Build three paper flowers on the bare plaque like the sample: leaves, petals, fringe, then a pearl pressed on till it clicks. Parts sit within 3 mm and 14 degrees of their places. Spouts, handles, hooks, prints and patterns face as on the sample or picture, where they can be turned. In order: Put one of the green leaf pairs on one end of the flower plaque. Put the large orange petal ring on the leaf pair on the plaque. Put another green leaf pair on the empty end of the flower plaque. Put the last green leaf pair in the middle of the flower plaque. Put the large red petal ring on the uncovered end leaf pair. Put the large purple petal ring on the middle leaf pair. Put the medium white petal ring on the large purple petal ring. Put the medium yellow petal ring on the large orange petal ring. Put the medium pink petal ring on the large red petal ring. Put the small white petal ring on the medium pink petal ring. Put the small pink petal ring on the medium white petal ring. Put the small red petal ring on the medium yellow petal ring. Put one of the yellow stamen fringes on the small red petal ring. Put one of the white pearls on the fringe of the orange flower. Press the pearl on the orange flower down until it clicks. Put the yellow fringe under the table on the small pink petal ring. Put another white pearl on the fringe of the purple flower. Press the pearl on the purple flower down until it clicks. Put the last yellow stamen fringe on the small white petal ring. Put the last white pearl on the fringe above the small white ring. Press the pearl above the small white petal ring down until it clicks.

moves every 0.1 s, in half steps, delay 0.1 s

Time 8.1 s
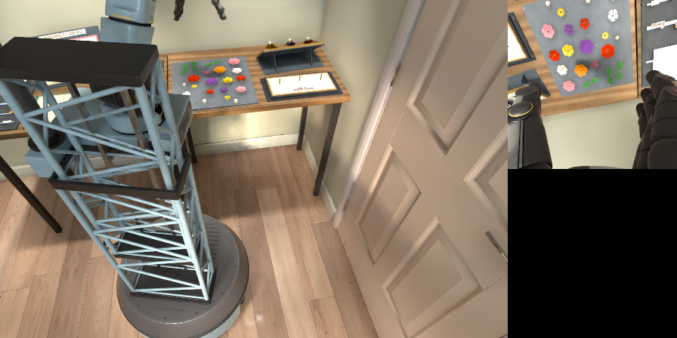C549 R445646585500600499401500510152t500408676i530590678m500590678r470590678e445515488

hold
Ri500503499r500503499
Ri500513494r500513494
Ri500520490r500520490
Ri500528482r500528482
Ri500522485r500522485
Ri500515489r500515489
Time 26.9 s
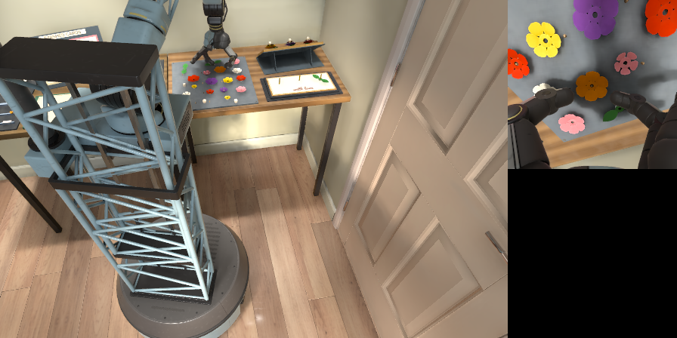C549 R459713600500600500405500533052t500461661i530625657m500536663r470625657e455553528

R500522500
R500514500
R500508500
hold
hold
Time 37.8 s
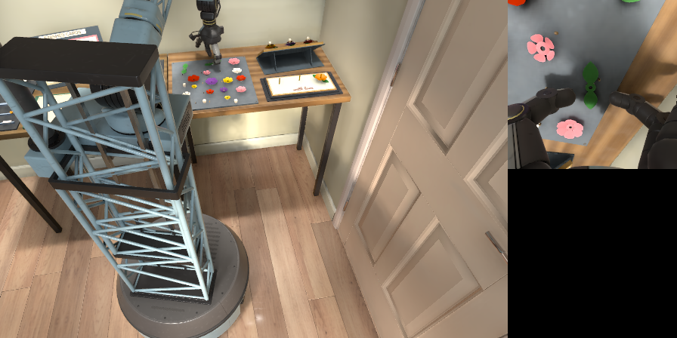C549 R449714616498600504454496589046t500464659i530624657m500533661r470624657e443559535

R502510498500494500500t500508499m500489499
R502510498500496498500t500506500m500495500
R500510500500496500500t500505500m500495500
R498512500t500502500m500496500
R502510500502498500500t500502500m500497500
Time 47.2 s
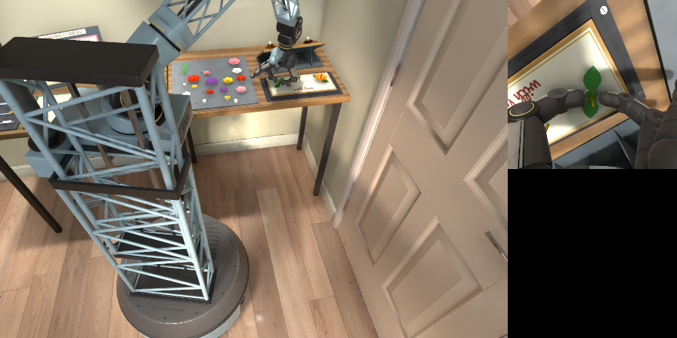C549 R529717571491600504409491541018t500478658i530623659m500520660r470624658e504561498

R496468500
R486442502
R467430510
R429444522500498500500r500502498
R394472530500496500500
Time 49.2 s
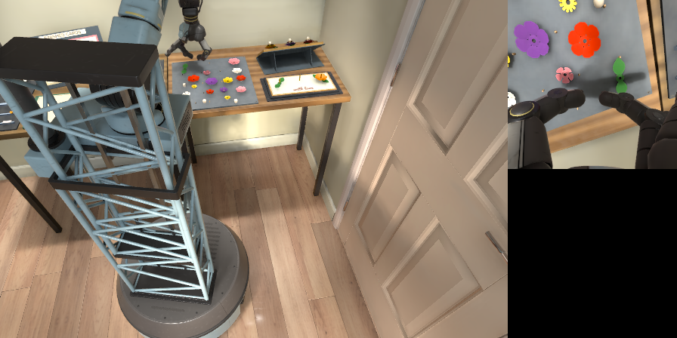C549 R428703599496600501404495528019t500478658i530624657m500520660r470622659e445545525

R450548514500498500500
R477542505
R494528501
hold
R502502500
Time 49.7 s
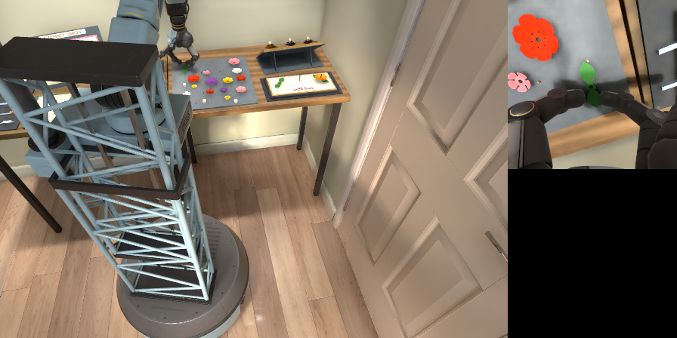C549 R415713602496600501404496527019t500478658i530624657m500520660r470622659e437553533

R502500500
hold
hold
R500504500500498500500
R502508500
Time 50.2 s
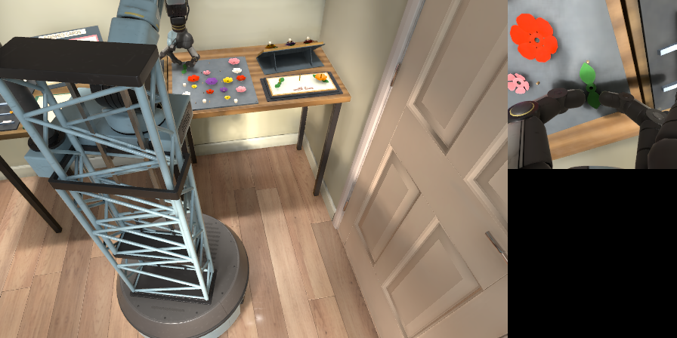C549 R416714602496600501404496526019t500478658i530624657m500520660r470622659e437554533

R502512502500498500500
R500512500502498500500
R500512500502498500500
R500512500500498500500
R500512500
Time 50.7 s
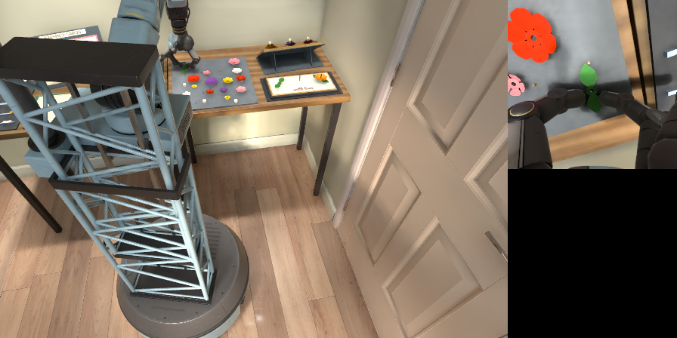C549 R416717603496600502403495524019t500478658i530624657m500520660r470622659e438556534

R500510498
R500506498
R500506500
R500508500
R500508500
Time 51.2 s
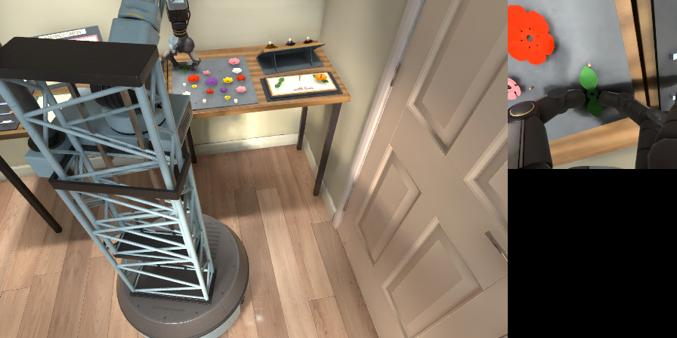C549 R416719603496600501403496524019t500478658i530624657m500520660r470622659e438557535

R500500500
hold
Rt500500501
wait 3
Rm500499500r500502498
Rt500504500m500496500
R498500498t500505500m500495500
Rm500495500r500503497
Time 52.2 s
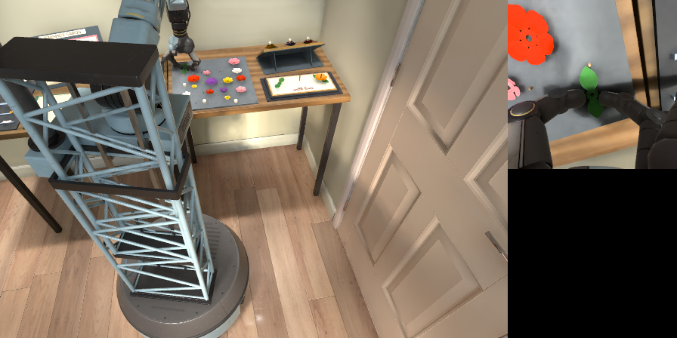C549 R416720603496600501403496524018t500478658i530624657m500519660r470622660e438558535

Rt500504500m500495500
Rt500499500m500499499
Rt500500499i500496504m500497498r500501499
Ri500493506r500499501
Rt500502499m500497499r500498502
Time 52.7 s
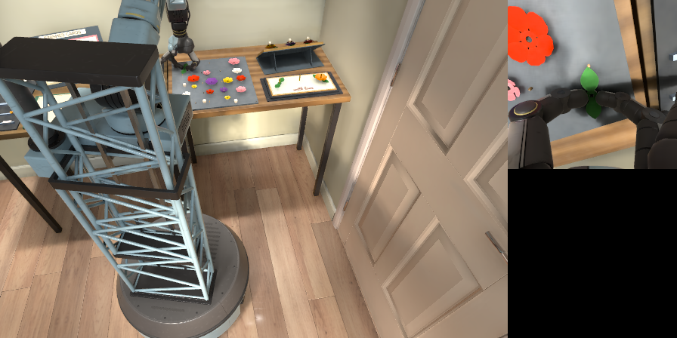C549 R416720602496600501403496524010t500481658i530624657m500515660r470621661e437558535

R502498500i500495504r500498501
R500492500i500495504r500498501
R500482500i500495504r500498501
R502464500r500495504
R508448499i500498501r500494504
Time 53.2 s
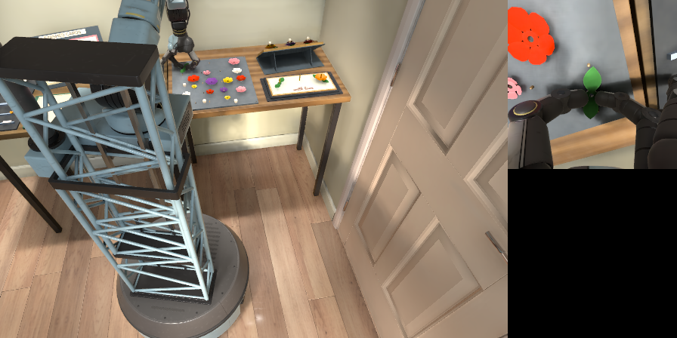C549 R416718603496600501403495524009t500482658i530615665m500514660r470617663e438556534

R537434492500496500500
R572432486500494500500t500502499
R605454480500492502500i500498501
R622480476500488502500
R628496474498486502500
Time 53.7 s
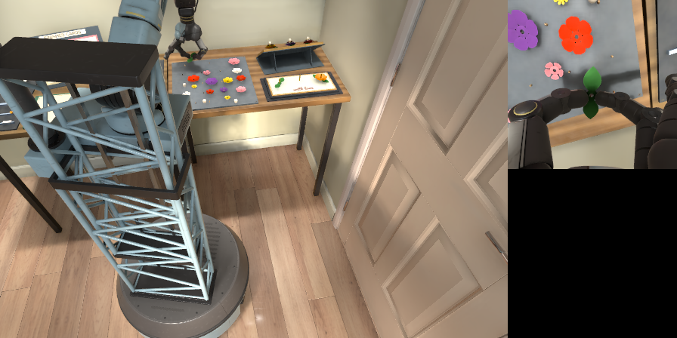C549 R430703600496600502402495520008t500482658i530612667m500514660r470611667e448546525

R628500474498486502500
R630502475500486502500
R630502475500486502500
R628500474500486500500
R628500476500486500500
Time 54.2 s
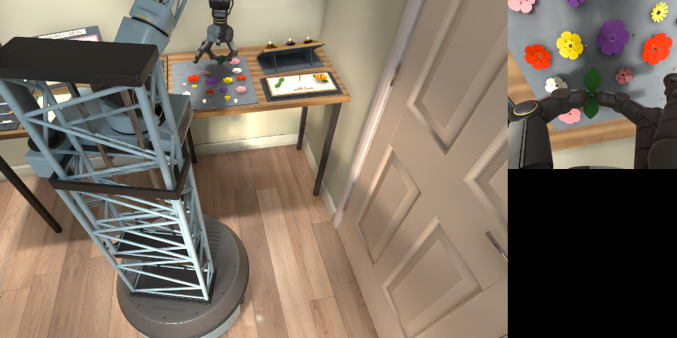C549 R465702593493600501400493506008t500482658i530611667m500514660r470611667e472547515

R628500476500488500500
R628500474500488502500
R628500474500486502500
R630500475500486500500
R628502476500486500500
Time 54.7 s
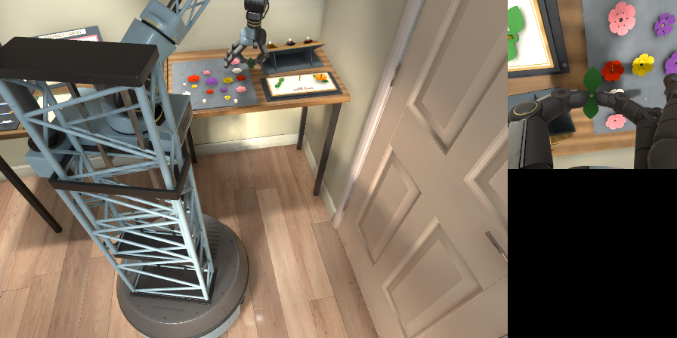C549 R499702586492600500401492493008t500482658i530611667m500514660r470611667e492553504

R626500476500486500500
R626500476500488500500
R619500477500488500500
R603504480500490500500
R582506483500494500500
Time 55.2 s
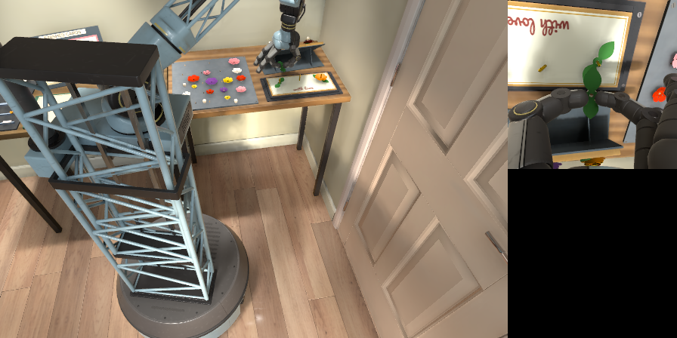C549 R534702579491600498402490480008t500482658i530611667m500514660r470611667e508563494

R554508488500496498500
R531508493500498498500
R512504499
hold
hold
